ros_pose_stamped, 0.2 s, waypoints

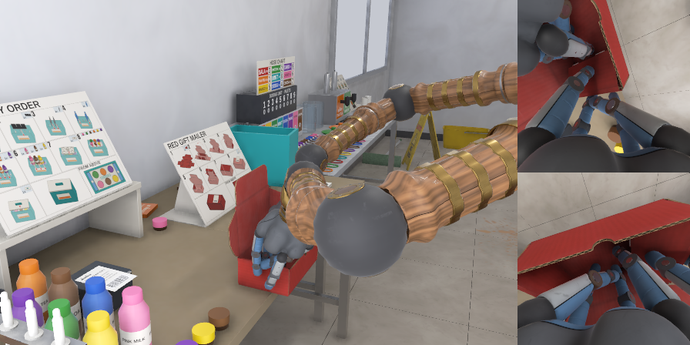R 701 8 790, 23 13 -97, 84 48 26, 0, tips 0 28 159, 31 6 189, -1 36 190, -27 4 189. L 670 126 824, 34 -24 -91, -90 -37 -23, 0, tips 0 -26 162, 42 3 191, -1 -34 190, -33 -3 189. Base. Camera 265 1083 1377, 40 -87 -29, -91 -42 0
right_pose: {position: {x: 0.7005, y: 0.0078, z: 0.7900}, orientation: {x: 0.497, y: 0.858, z: 0.114, w: 0.067}}
right_gripper: {position: 0.0000}
right_thumb: {thumb_x: 0.0000, thumb_y: 0.0279, thumb_z: 0.1594}
right_index: {index_x: 0.0308, index_y: 0.0061, index_z: 0.1893}
right_middle: {middle_x: -0.0009, middle_y: 0.0358, middle_z: 0.1902}
right_ring: {ring_x: -0.0274, ring_y: 0.0036, ring_z: 0.1888}
left_pose: {position: {x: 0.6701, y: 0.1265, z: 0.8235}, orientation: {x: 0.799, y: -0.562, z: 0.213, w: 0.003}}
left_gripper: {position: 0.0000}
left_thumb: {thumb_x: 0.0000, thumb_y: -0.0257, thumb_z: 0.1617}
left_index: {index_x: 0.0415, index_y: 0.0027, index_z: 0.1913}
left_middle: {middle_x: -0.0012, middle_y: -0.0338, middle_z: 0.1898}
left_ring: {ring_x: -0.0326, ring_y: -0.0033, ring_z: 0.1895}
base: {forward: 0.0000, left: 0.0000, turn_left: 0.000}

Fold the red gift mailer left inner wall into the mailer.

right_pose: {position: {x: 0.7017, y: 0.0058, z: 0.7779}, orientation: {x: 0.498, y: 0.858, z: 0.106, w: 0.061}}
right_thumb: {thumb_x: 0.0000, thumb_y: 0.0279, thumb_z: 0.1584}
right_index: {index_x: 0.0318, index_y: 0.0001, index_z: 0.1893}
right_middle: {middle_x: -0.0009, middle_y: 0.0332, middle_z: 0.1893}
right_ring: {ring_x: -0.0426, ring_y: 0.0016, ring_z: 0.1917}
left_pose: {position: {x: 0.6747, y: 0.1308, z: 0.8195}, orientation: {x: 0.776, y: -0.592, z: 0.218, w: -0.004}}
left_thumb: {thumb_x: 0.0000, thumb_y: -0.0267, thumb_z: 0.1607}
left_index: {index_x: 0.0336, index_y: 0.0033, index_z: 0.1897}
left_middle: {middle_x: -0.0004, middle_y: -0.0303, middle_z: 0.1890}
left_ring: {ring_x: -0.0323, ring_y: -0.0034, ring_z: 0.1894}
base: {forward: -0.0001, left: 0.0000, turn_left: -0.001}
